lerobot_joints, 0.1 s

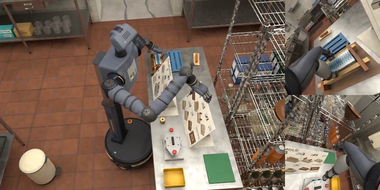R joints 95 25 -67 90 -119 97 -123, 607 -85 488, 0 0 -100, 100 0 0, 96, tips 15 -12 123, 21 106 124, 4 106 125, -13 107 122, -28 104 102. L joints -47 2 63 120 59 -61 -28, 130 528 99, 0 0 -100, -91 -41 0, 43, tips 15 -16 125, 24 -74 125, 6 -74 125, -10 -43 56, -22 -42 51. Torso joints 896. Base. Camera 666 -1075 1758, -25 55 -79, 93 35 -5
{"right_j1.pos": 95.2, "right_j2.pos": 25.5, "right_j3.pos": -67.4, "right_j4.pos": 90.2, "right_j5.pos": -118.6, "right_j6.pos": 96.8, "right_j7.pos": -122.7, "right_grip.pos": 100, "right_thumb_x.pos": 15.0, "right_thumb_y.pos": -12.0, "right_thumb_z.pos": 123.1, "right_index_x.pos": 21.1, "right_index_y.pos": 105.7, "right_index_z.pos": 124.2, "right_middle_x.pos": 4.0, "right_middle_y.pos": 106.3, "right_middle_z.pos": 125.3, "right_ring_x.pos": -12.5, "right_ring_y.pos": 106.7, "right_ring_z.pos": 121.6, "right_little_x.pos": -28.1, "right_little_y.pos": 104.4, "right_little_z.pos": 102.2, "left_j1.pos": -47.2, "left_j2.pos": 2.2, "left_j3.pos": 63.2, "left_j4.pos": 120.2, "left_j5.pos": 58.6, "left_j6.pos": -60.8, "left_j7.pos": -28.4, "left_grip.pos": 45, "left_thumb_x.pos": 15.4, "left_thumb_y.pos": -15.8, "left_thumb_z.pos": 124.6, "left_index_x.pos": 23.9, "left_index_y.pos": -73.7, "left_index_z.pos": 125.2, "left_middle_x.pos": 5.9, "left_middle_y.pos": -73.7, "left_middle_z.pos": 125.1, "left_ring_x.pos": -10.3, "left_ring_y.pos": -42.7, "left_ring_z.pos": 56.0, "left_little_x.pos": -22.2, "left_little_y.pos": -41.9, "left_little_z.pos": 51.0, "t1.pos": 895.6, "forward.pos": 0.0, "left.pos": 0.0, "turn_left.pos": 0.0}

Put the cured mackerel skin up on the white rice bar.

{"right_j1.pos": 95.2, "right_j2.pos": 25.5, "right_j3.pos": -67.4, "right_j4.pos": 90.3, "right_j5.pos": -118.6, "right_j6.pos": 96.8, "right_j7.pos": -122.7, "right_grip.pos": 100, "right_thumb_x.pos": 14.9, "right_thumb_y.pos": -12.0, "right_thumb_z.pos": 123.1, "right_index_x.pos": 21.1, "right_index_y.pos": 105.6, "right_index_z.pos": 124.3, "right_middle_x.pos": 3.9, "right_middle_y.pos": 106.3, "right_middle_z.pos": 125.3, "right_ring_x.pos": -12.6, "right_ring_y.pos": 106.7, "right_ring_z.pos": 121.6, "right_little_x.pos": -28.2, "right_little_y.pos": 104.3, "right_little_z.pos": 102.2, "left_j1.pos": -47.1, "left_j2.pos": 2.3, "left_j3.pos": 62.7, "left_j4.pos": 119.3, "left_j5.pos": 58.9, "left_j6.pos": -60.3, "left_j7.pos": -29.5, "left_grip.pos": 29, "left_thumb_x.pos": 14.7, "left_thumb_y.pos": -27.8, "left_thumb_z.pos": 122.6, "left_index_x.pos": 22.8, "left_index_y.pos": -67.6, "left_index_z.pos": 124.2, "left_middle_x.pos": 6.3, "left_middle_y.pos": -68.6, "left_middle_z.pos": 123.9, "left_ring_x.pos": -10.6, "left_ring_y.pos": -42.2, "left_ring_z.pos": 55.8, "left_little_x.pos": -21.8, "left_little_y.pos": -42.0, "left_little_z.pos": 51.0, "t1.pos": 895.7, "forward.pos": -0.1, "left.pos": 0.0, "turn_left.pos": 0.0}
